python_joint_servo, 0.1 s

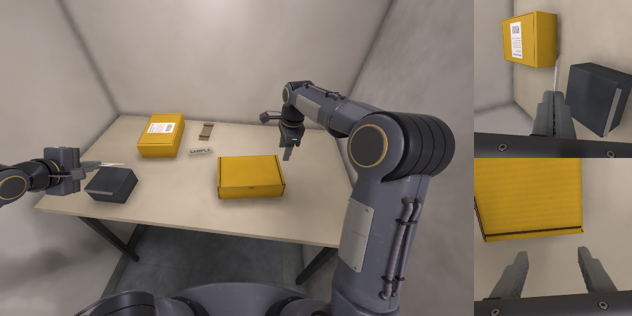R joints -22 38 -18 71 -10 74 -83, 556 -169 142, 2 0 -100, 100 5 2, 56. L joints -66 -49 -57 114 -65 51 -82, 427 412 209, 76 -8 -64, -64 7 -77, 0. Torso joints 434. Base. Head 0 46. Camera 52 1 629, 69 0 -72, 0 -100 0
right.servo_j([-0.382, 0.656, -0.314, 1.238, -0.169, 1.296, -1.449])
right.gripper.move(0.056)
left.servo_j([-1.149, -0.849, -0.999, 1.991, -1.142, 0.889, -1.427])
left.gripper.move(0.000)
torso.move(0.434)
base.move(0.000, 0.000, 0.000)
head.move(0.000, 0.804)

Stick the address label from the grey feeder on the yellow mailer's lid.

right.servo_j([-0.383, 0.655, -0.314, 1.237, -0.169, 1.298, -1.449])
left.servo_j([-1.164, -0.707, -0.972, 2.103, -1.197, 0.798, -1.170])
